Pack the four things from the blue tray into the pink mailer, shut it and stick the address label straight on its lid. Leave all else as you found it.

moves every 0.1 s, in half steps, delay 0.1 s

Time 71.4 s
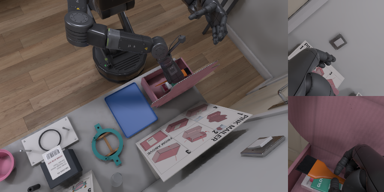C571 R561688338530594518553500415001t518534607i519555608m506545564r490542557l478542552e454631356 L565612351436494423423500564096t515512623i521394624m504394625r487393622l472396602e596680445

R502544504
R501538503e510514499
R499528502
R497516501
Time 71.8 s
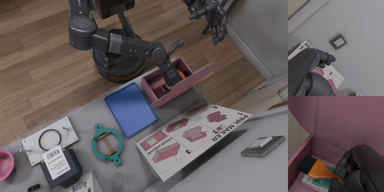C571 R561697338530594519553500415001t518534607i519555608m506545564r490542557l478542552e456635355 L565613351436495423423500564096t515512623i521394624m504394625r487393622l472396602e596680445

R497510501
hold
hold
hold
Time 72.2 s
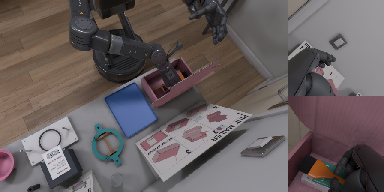C571 R561699338530593519553500415001t518534607i519555608m506545564r490542557l478542552e456636355 L565612351436494423423500564096t515512623i521394624m504394625r487393622l472396602e596680445

Rt500503498i501498499 L495500497503500495500t500495501i500505501m500506500r500506500l500504502
Rt500500501i500499500 L493502493506500487500t500489501i500511501m500511500r500511500l500508504
Rt500499500i500501500 L488502485511502479500t500489501i500512501m500512500r500512500l500508504
Rt500498500i499502500 L484504480514502471500t500487500i500512500m500512500r500512500
R499496502t500497500i499503500 L480506475517502466500t500488500i500511500m500512500r500512500l501506503
